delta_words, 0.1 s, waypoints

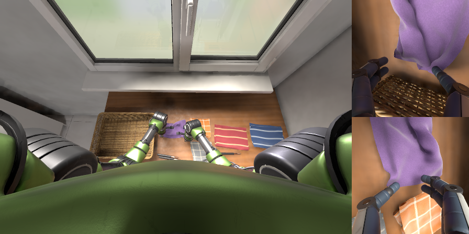R 73 987 257, -13 91 39, 6 -39 92, 44, tips 0 -31 145, 12 30 147, -12 30 146. L -105 980 294, -5 93 35, -2 35 -94, 91, tips 0 55 145, 12 -54 147, -12 -54 147. Base. Head 0 69. Camera 1016, 0 93 36, 100 0 0

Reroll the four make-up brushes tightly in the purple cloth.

R right 2 near 13 tipaway 0 open 3t500498501i500500500m500500500 L left 1 near 17 tipaway 0 open 1t500501500i500500500m500500500 B500500500 E497499
